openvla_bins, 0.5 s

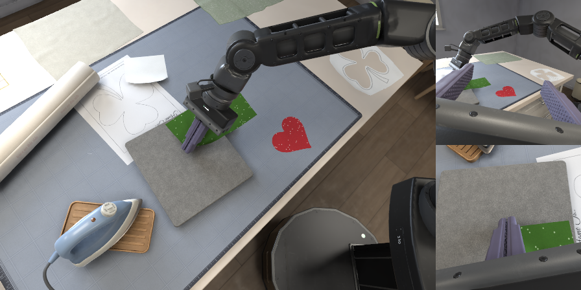R -71 3 644, -46 68 57, -72 -66 21, 2. L 242 224 331, -4 -89 46, 96 9 26, 110. Camera 637, 10 -40 -91

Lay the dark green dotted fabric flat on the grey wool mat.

107 184 102 129 117 104 0 128 128 128 128 128 128 255
